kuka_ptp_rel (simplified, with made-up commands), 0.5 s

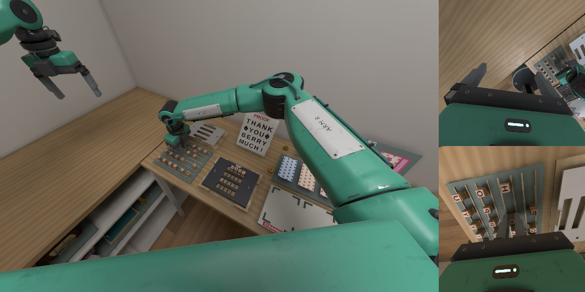R joints 93 -2 -110 74 -82 72 21, 588 114 25, -1 -1 -100, 80 -59 0, 13. L joints 116 53 -104 80 104 -100 27, 644 413 298, 0 0 -100, 0 -100 0, 110. Torso joints 640. Camera 133 -7 561, 64 -8 -76, -12 -99 0

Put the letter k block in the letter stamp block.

R: PTP_REL {A1 5.02, A2 5.16, A3 1.62, A4 8.77, A5 1.90, A6 1.81, A7 2.73}
R: GRIP(8.0)
L: PTP_REL {A1 -0.23, A2 0.12, A3 -0.08, A4 0.36, A5 -0.12, A6 0.34, A7 0.20}
SET_torso({t1 3.9})
